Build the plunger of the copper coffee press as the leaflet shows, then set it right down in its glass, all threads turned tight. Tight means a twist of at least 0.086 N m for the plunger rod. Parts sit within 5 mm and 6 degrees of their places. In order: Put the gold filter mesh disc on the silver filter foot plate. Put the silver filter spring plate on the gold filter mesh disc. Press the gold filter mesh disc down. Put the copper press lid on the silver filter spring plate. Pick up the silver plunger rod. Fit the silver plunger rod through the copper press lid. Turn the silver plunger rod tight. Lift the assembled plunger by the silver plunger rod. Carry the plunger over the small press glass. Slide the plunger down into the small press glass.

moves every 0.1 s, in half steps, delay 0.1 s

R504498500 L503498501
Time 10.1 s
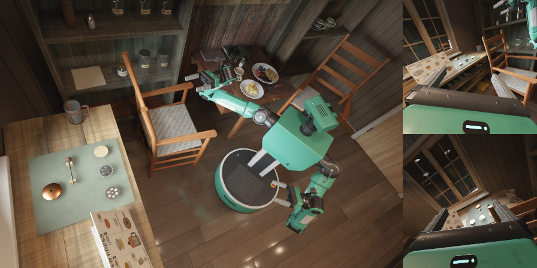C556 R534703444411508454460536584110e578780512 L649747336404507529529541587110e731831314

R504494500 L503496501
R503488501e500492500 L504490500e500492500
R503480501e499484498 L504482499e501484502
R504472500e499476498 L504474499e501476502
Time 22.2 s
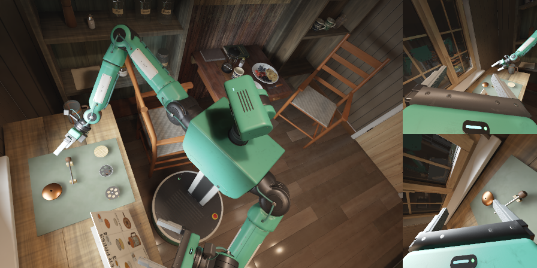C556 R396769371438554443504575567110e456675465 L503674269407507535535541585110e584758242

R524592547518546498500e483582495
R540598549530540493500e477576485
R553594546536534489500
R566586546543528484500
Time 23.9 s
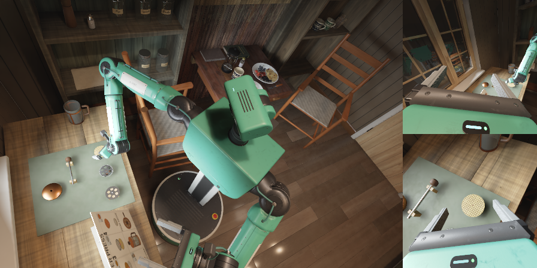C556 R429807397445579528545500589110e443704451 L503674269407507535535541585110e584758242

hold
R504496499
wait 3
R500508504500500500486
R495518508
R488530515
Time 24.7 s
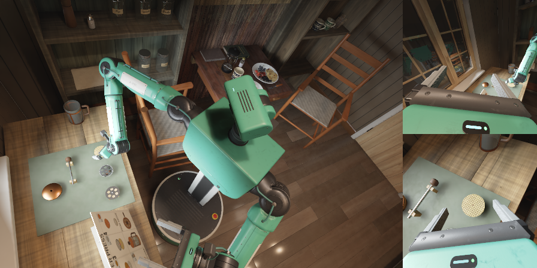C556 R429809398445579528545500589096e443704450 L503674269407507535535541585110e584758242

R485540518
R488540515
R494534507
R501528502
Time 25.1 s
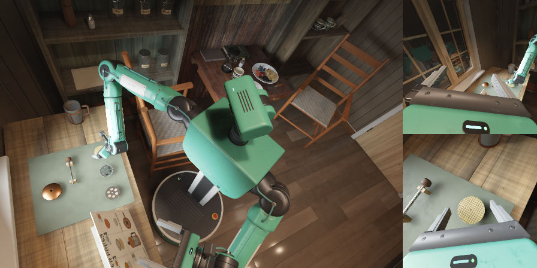C556 R426817401445579528545500589096e443708448 L503674269407507535535541585110e584758242

R502522499
R502510499
hold
R503498501
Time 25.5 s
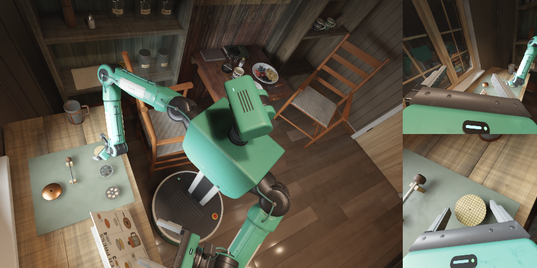C556 R426821401445579528545500589096e442710447 L503674269407507535535541585110e584758242

R503498501500500500473
hold
hold
hold
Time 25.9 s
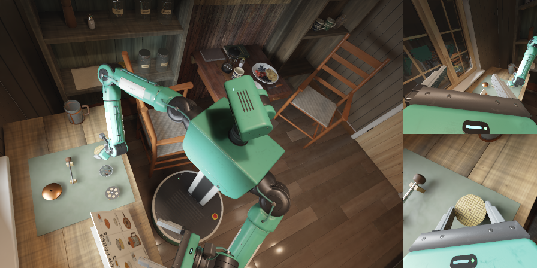C556 R426822401445579528545500589074e442710447 L503674269407507535535541585110e584758242

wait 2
R502482499
R505464496501498502500
R518452480501492502500
R530450461500482500500
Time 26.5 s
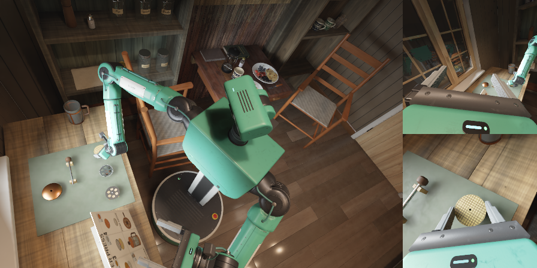C556 R426817400445579527544500590074e443707449 L503674269407507535535541585110e584758242

R542468440500474500500
R551488424500468500500e482524462
R555498418501466502500
R555498418501464502500
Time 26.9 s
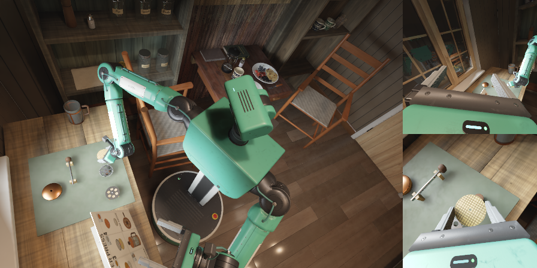C556 R436811386440579515524500597074e440711443 L503674269407507535535541585110e584758242

R558500421500464500500
R558498421500464500500
R558498419500466500500
R556500420500468500500e486536439
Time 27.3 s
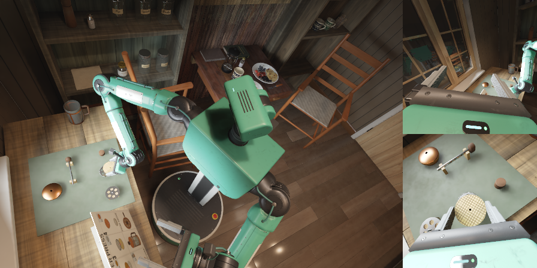C556 R448812368439579499497499600074e437720432 L503674269407507535535541585110e584758242

R549504431498474501500e489532440
R541508444498482501500
R529510464500490500500
R518508479500496500500
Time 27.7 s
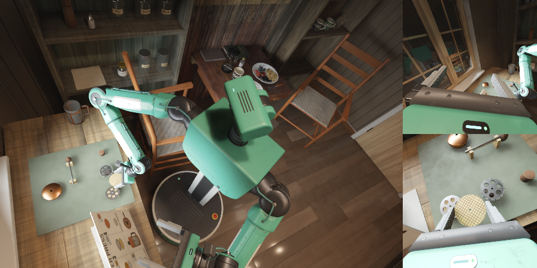C556 R457813354440579488480500598074e436727421 L503675269407507535535541585110e583758242

R511504490
R507502495
hold
hold
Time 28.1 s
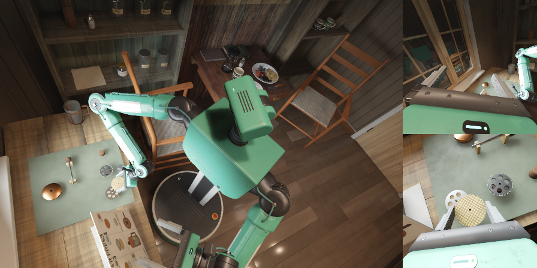C556 R459814352440579487479500598074e436728419 L503674269407507535535541585110e583758242

hold
R494500489
R487502475
R482502464
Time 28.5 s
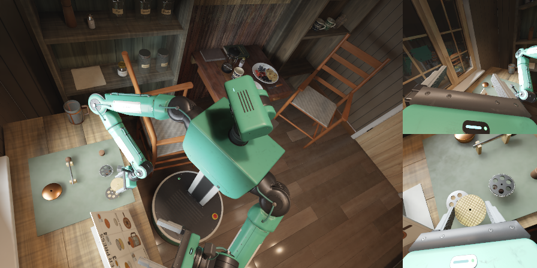C556 R457815349440579487479500598074e436729418 L503674269407507535535541585110e584758242

R481502460
R483502466
R490500478
R496498489
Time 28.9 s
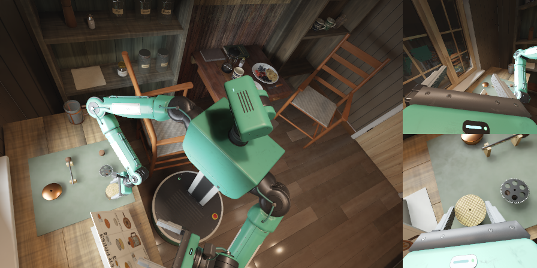C556 R453816342440579487479500598074e435729414 L503675269407507535535541585110e583758242

R500498494
hold
R499498498
R500498500
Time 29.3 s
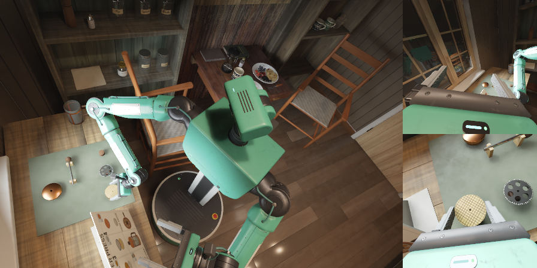C556 R453816341440579487479500598074e435729412 L503674269407507535535541585110e583758242

hold
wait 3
R502502499
R502506499
R503508501
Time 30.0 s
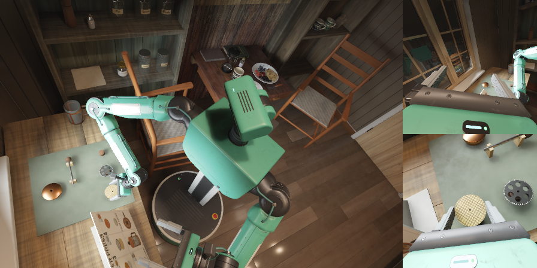C556 R453817341440579487479500598074e435730412 L503674269407507535535541585110e583758242

R503508501
R502508499
R502508499
R503508501
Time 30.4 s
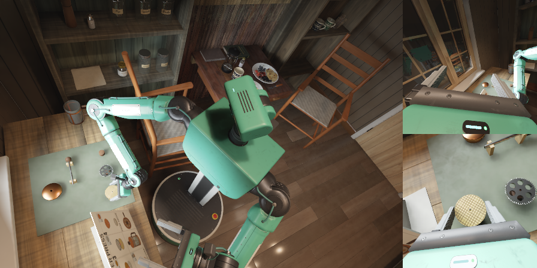C556 R453819341440579487479500598074e435731412 L503674269407507535535541585110e583758242

R501508502
R500508500
R502506499
hold
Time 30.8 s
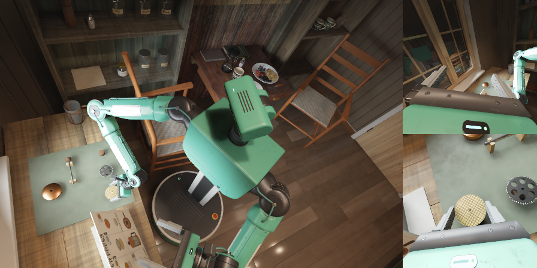C556 R452821341440579487479500598074e436732411 L503674269407507535535541585110e583758242

hold
R503500501500500500523
hold
hold
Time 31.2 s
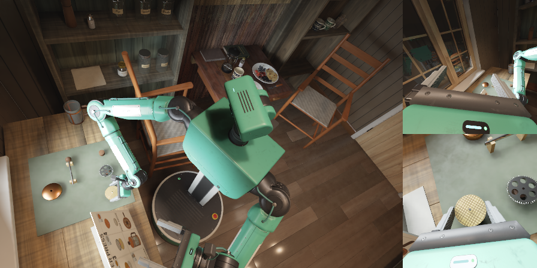C556 R453821341440579487479500598094e436732411 L503674269407507535535541585110e584758242

hold
R503490501
R503476501
R500456506500502500500
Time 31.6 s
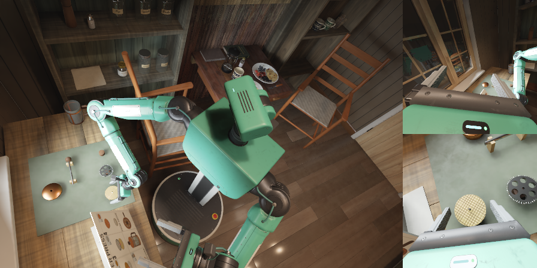C556 R453821341440579487479500598097e436732412 L503674269407507535535541585110e583758242

R494436519500508500500e488464519
R487436539500516500500
R478454561500526500500
R471470579500532500500
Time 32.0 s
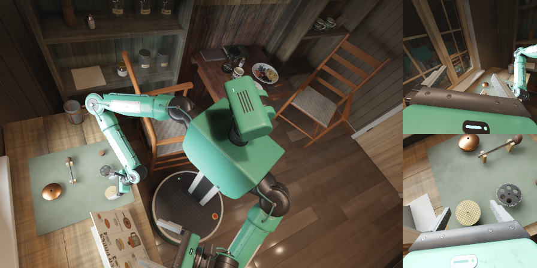C556 R450808347439579492488500599097e434723420 L503674269407507535535541585110e583758242

R471478583501534502500
R473486578501530502500
R474498569500524500500
R481506554500516500500
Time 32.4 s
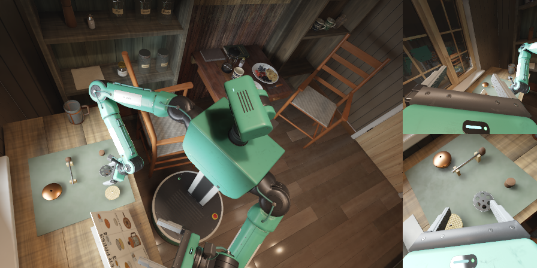C556 R444804364439579507511500599097e436717433 L503674269407507535535541585110e583758242

R489508534
R495506517
R498504507
hold
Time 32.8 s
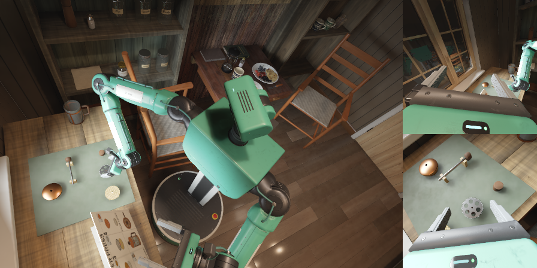C556 R441806371439579510516500599097e438715436 L503674269407507535535541585110e583758242

hold
hold
R498508501
R494520502
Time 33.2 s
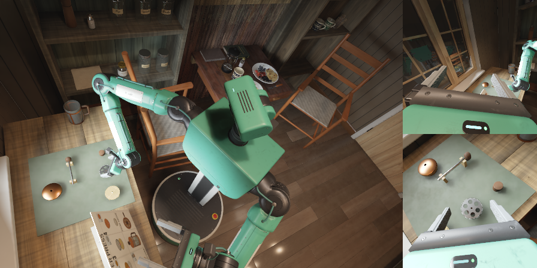C556 R441807371439579510516500599097e438716436 L503674269407507535535541585110e583758242

R491534503
R487542505
R490540502e498514482
R496534500e497514480
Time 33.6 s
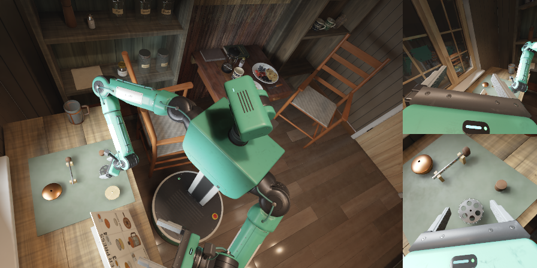C556 R438816372439579510516500599097e438719434 L503674269407507535535541585110e583758242

R500528500
R504522500
R504510500
hold
